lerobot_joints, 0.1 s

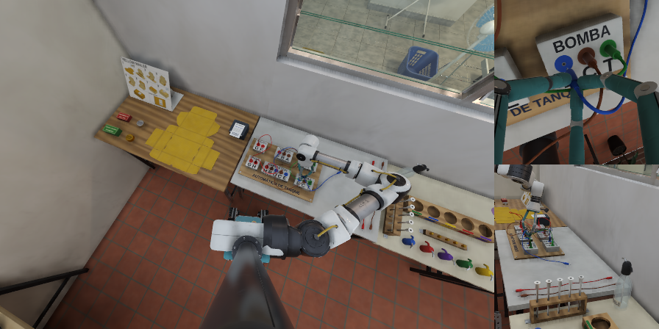R joints 84 62 -108 122 86 -88 -147, 380 -329 110, -29 -15 -94, -84 -43 33, 6, tips 0 -13 201, 6 4 199, -6 4 199. Torso joints 462. Base. Camera 34 -6 1159, 36 3 -93, 8 -100 -1
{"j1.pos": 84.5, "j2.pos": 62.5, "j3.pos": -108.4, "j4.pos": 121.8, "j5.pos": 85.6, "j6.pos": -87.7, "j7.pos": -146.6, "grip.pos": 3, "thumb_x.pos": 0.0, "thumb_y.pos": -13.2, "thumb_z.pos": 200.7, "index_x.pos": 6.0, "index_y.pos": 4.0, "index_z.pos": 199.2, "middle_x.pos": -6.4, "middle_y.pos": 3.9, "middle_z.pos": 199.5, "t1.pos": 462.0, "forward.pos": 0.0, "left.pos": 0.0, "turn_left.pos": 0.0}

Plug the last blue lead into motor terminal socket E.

{"j1.pos": 84.1, "j2.pos": 62.7, "j3.pos": -108.6, "j4.pos": 122.0, "j5.pos": 84.8, "j6.pos": -87.1, "j7.pos": -146.5, "grip.pos": 0, "thumb_x.pos": 0.0, "thumb_y.pos": -4.9, "thumb_z.pos": 198.3, "index_x.pos": 2.9, "index_y.pos": -0.8, "index_z.pos": 197.3, "middle_x.pos": -2.7, "middle_y.pos": -3.0, "middle_z.pos": 197.0, "t1.pos": 462.0, "forward.pos": 0.0, "left.pos": -0.1, "turn_left.pos": 0.0}
